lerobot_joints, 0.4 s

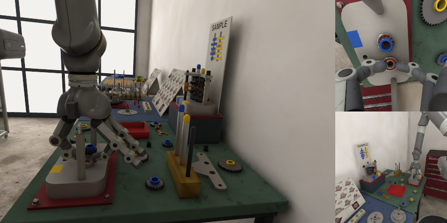R joints 41 41 2 132 -14 6 -6, 355 -242 54, 3 -2 -100, 92 -38 3, 18, tips 0 -21 157, 30 125 157, 0 20 160, -30 125 157. Torso joints 886. Base. Camera 356 -711 300, 37 89 -25, 93 -37 8
{"j1.pos": 41.4, "j2.pos": 41.4, "j3.pos": 2.0, "j4.pos": 131.6, "j5.pos": -14.2, "j6.pos": 6.0, "j7.pos": -6.2, "grip.pos": 12, "thumb_x.pos": 0.0, "thumb_y.pos": -21.1, "thumb_z.pos": 157.3, "index_x.pos": 30.3, "index_y.pos": 124.7, "index_z.pos": 157.0, "middle_x.pos": 0.0, "middle_y.pos": 19.8, "middle_z.pos": 159.9, "ring_x.pos": -30.3, "ring_y.pos": 124.7, "ring_z.pos": 157.1, "t1.pos": 885.9, "forward.pos": 0.0, "left.pos": 0.0, "turn_left.pos": 0.0}

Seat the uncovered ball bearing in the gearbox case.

{"j1.pos": 41.2, "j2.pos": 42.2, "j3.pos": 2.1, "j4.pos": 131.4, "j5.pos": -13.8, "j6.pos": 5.1, "j7.pos": -5.9, "grip.pos": 17, "thumb_x.pos": 0.0, "thumb_y.pos": -27.4, "thumb_z.pos": 162.6, "index_x.pos": 30.3, "index_y.pos": 124.1, "index_z.pos": 157.4, "middle_x.pos": 0.0, "middle_y.pos": 21.3, "middle_z.pos": 161.1, "ring_x.pos": -30.3, "ring_y.pos": 124.7, "ring_z.pos": 157.2, "t1.pos": 885.4, "forward.pos": 0.0, "left.pos": 0.0, "turn_left.pos": 0.0}
